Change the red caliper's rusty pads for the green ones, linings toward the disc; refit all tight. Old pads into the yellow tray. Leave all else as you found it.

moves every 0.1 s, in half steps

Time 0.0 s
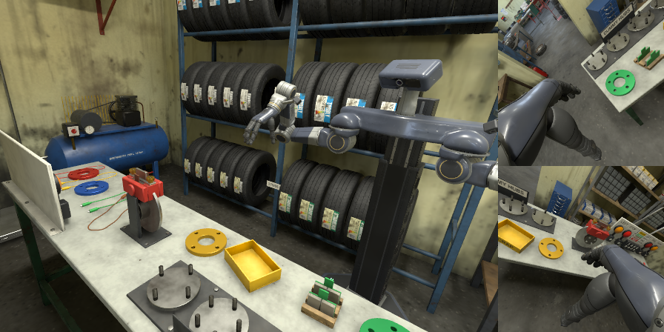C520 R512568500497599487417491446096t515488623i521606624m504606625r487607622l472604602e546573576 L639568367500600500571500571096t515512623i521394624m504394625r487393622l472396602e717567389

R502498502 L502498502
R502494502 L502496502
R502486502e500486500 L502486502e500488500
R502474502e500474500 L500472502e500474498
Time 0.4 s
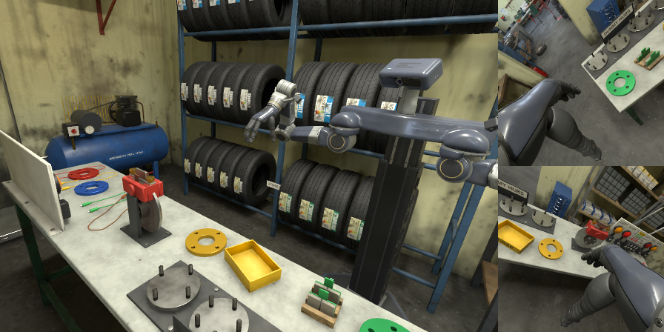C520 R512565500497599488417491446096t515488623i521606624m504606625r487607622l472604602e546572576 L639565367500600500571500571096t515512623i521394624m504394625r487393622l472396602e717566389

R502462502e500464498 L500460502e500462500
R502452502e498456498 L502452502e498456498
R500450502e497452496 L502450502e498454498
R500452502e498454498 L502454502e498456498
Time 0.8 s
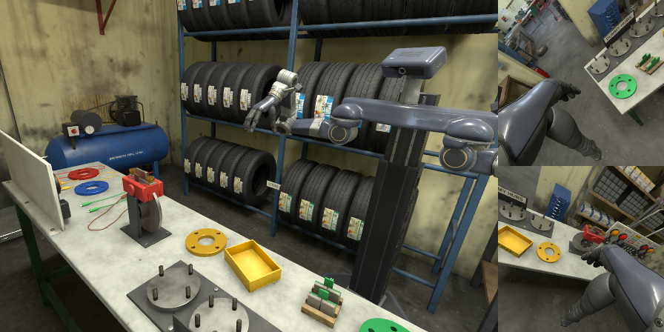C520 R512555500497599488417491446096t515488623i521606624m504606625r487607622l472604602e546562576 L639555367500600500571500571096t515512623i521394624m504394625r487393622l472396602e716556388

R502460500e500460498 L502460502e500462500
R502460502e500460500 L502460502e500460500
R502458502e500458500 L502458502e500458500
R502458502e500460500 L502458502e500460500
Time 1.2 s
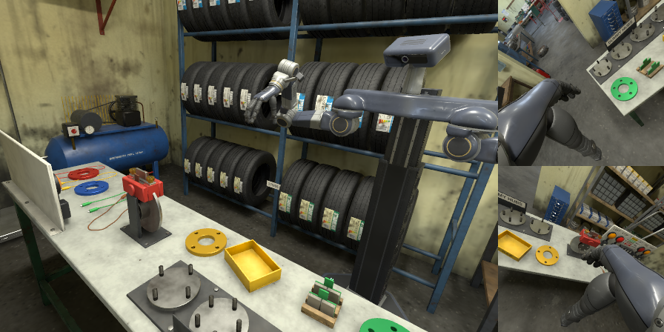C520 R512546500497599488417491446096t515488623i521606624m504606625r487607622l472604602e546553576 L639546367500600500571500571096t515512623i521394624m504394625r487393622l472396602e716547388

R502458502e500458498 L500458502e500458500
R502454502e498456498 L500454502e500456498
R502456502e500458500 L502456502e500458500
R502456502e500456500 L502456502e500458500
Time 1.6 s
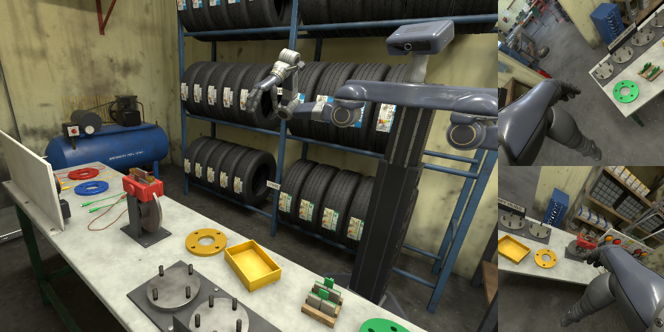C520 R512536500497599488417491445096t515488623i521606624m504606625r487607622l472604602e546543576 L639536367500600500571500571096t515512623i521394624m504394625r487393622l472396602e716537388

R502462502e500462500 L502462502e500464500
R500468502e500470500 L502470502e500470500
R500478502e502476502 L502478502e502476502
hold
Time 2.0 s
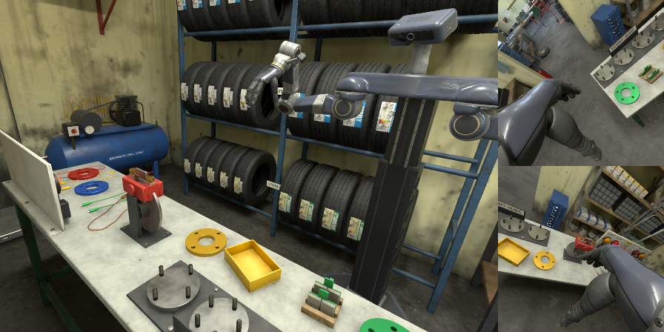C520 R512530500497599488417491446096t515488623i521606624m504606625r487607622l472604602e546536576 L639530367500600500571500571096t515512623i521394624m504394625r487393622l472396602e716530388

hold
hold
hold
hold
B501498500
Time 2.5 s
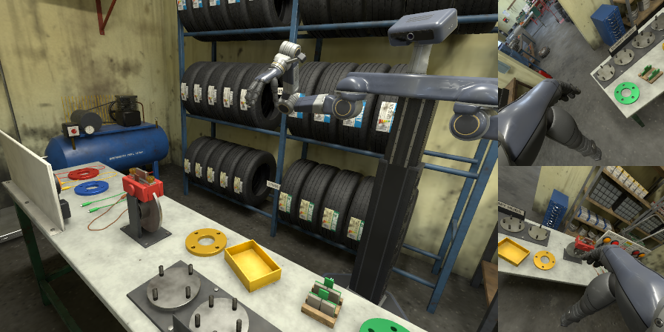C520 R512530500497599488417491446096t515488623i521606624m504606625r487607622l472604602e546536576 L639530367500600500571500571096t515512623i521394624m504394625r487393622l472396602e717530389

B502494500
B504487500
B506480500
B509474500
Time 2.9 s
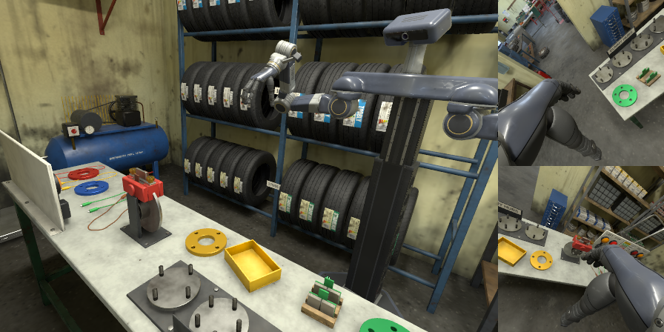C520 R507530502497599488417491445096t515488623i521606624m504606625r487607622l472604602e541536579 L634530370500600501571500571096t515512623i521394624m504394625r487393622l472396602e712530391

B511468500
B513461500
B514456500
B516452500
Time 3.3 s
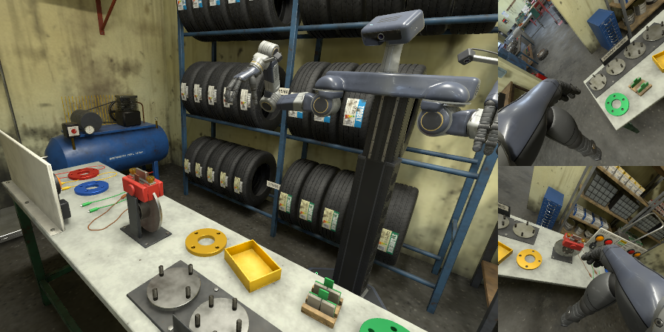C520 R489530511497599488417491446096t515488623i521606624m504606625r487607622l472604602e525536587 L616530379500600500571500571096t515512623i521394624m504394625r487393622l472396602e696530399

B518447500
B519443500
B520440500
B520438500
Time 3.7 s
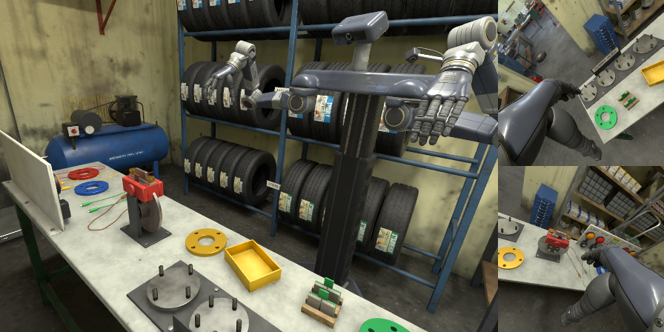C520 R464530523497599488417491446096t515488623i521606624m504606625r487607622l472604602e502536598 L591530391500600500571500571096t515512623i521394624m504394625r487393622l472396602e672530411

B521436500
B522434500
B522433500
B522434500
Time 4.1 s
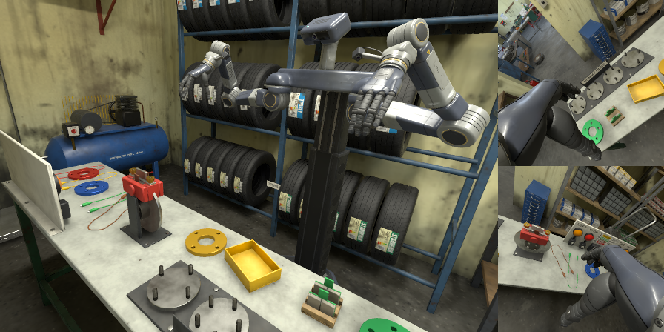C520 R436530538497599488417491446096t515488623i521606624m504606625r487607622l472604602e474536613 L564530405500600500571500571096t515512623i521394624m504394625r487393622l472396602e644530425

B522435499
B521436499
B520438500
B520441501
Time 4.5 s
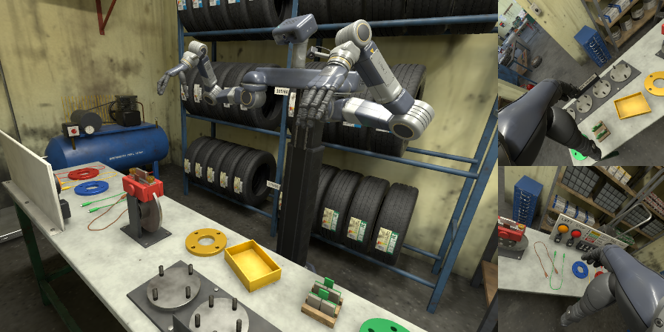C520 R409530551498599487417491446096t515488623i521606624m504606625r487607622l472604602e447536626 L536530419500600500571500571096t515512623i521394624m504394625r487393622l472396602e617530438

B519445500
B517449500
B515453500
B514458500
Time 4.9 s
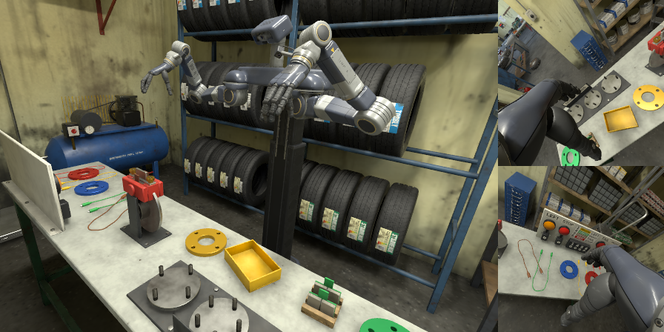C520 R388530562498599487417491446096t515488623i521606624m504606625r487607622l472604602e425536637 L515530430500600500571499571096t515512623i521394624m504394625r487393622l472396602e595530449

B512463500
B510469500
B508476500
B506482500
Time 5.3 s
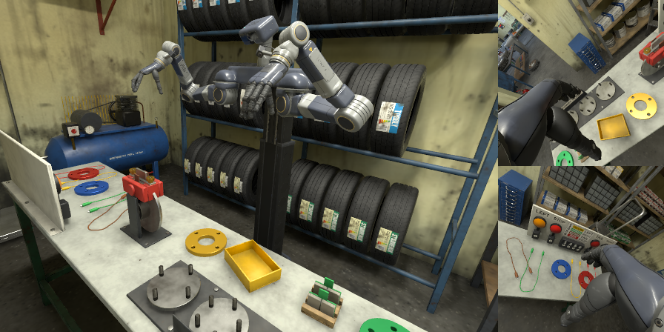C520 R376530568498599487417491446096t515488623i521606624m504606625r487607622l472604602e412536644 L503530436501600500571500571096t515512623i521394624m504394625r487393622l472396602e582530456

R508496497 B504489500
B501495500
hold
hold
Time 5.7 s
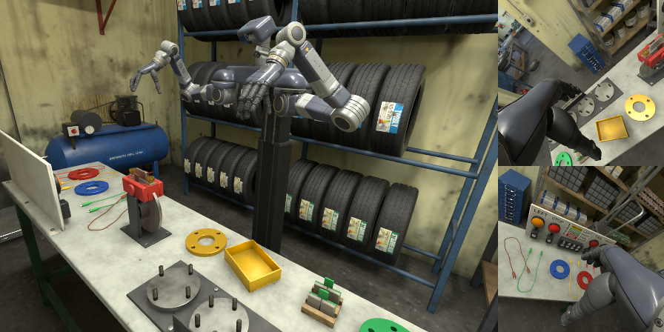C520 R375530569497599488417491445096t515488623i521606624m504606625r487607622l472604602e409536645 L502530437500600500571500571096t515512623i521394624m504394625r487393622l472396602e579530458

hold
hold
hold
hold
